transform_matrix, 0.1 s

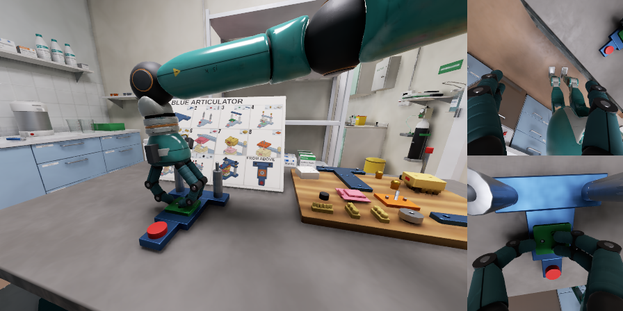R 508 -51 25, -7 -9 -99, -64 -76 11, 25, tips 0 -22 131, 12 20 131, -12 20 131. L 398 227 232, 0 0 -100, 0 -100 0, 126, tips 0 75 145, 12 -74 147, -12 -74 147. Base. Head -24 14. Camera 192 -38 204, 88 -39 -25, -41 -91 0
right matrix: 0.768 -0.637 -0.071 0.508 -0.641 -0.763 -0.088 -0.051 0.002 0.113 -0.994 0.025; gripper: 0.025; thumb: 0.000 -0.022 0.131; index: 0.012 0.020 0.131; middle: -0.012 0.020 0.131
left matrix: 1.000 0.003 -0.001 0.398 0.003 -1.000 -0.002 0.227 -0.001 0.002 -1.000 0.232; gripper: 0.126; thumb: 0.000 0.075 0.145; index: 0.012 -0.074 0.147; middle: -0.012 -0.074 0.147
base: 0.000 0.000 0.000
head: -0.419 0.250

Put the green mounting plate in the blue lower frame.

right matrix: 0.768 -0.637 -0.071 0.508 -0.641 -0.763 -0.089 -0.051 0.003 0.114 -0.993 0.024; gripper: 0.029; thumb: 0.000 -0.024 0.131; index: 0.012 0.022 0.131; middle: -0.012 0.022 0.131
